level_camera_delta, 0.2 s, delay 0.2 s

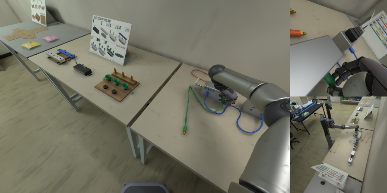R 427 488 387, 5 100 -2, 88 -6 -47, 12, tips 13 28 104, 20 54 105, 5 50 104, -8 35 52. Base. Head 0 49. Camera 1385, 0 75 66, 100 0 0

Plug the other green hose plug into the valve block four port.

R490478488500497499521t500489501i500508500m500512501r500499504 E500500
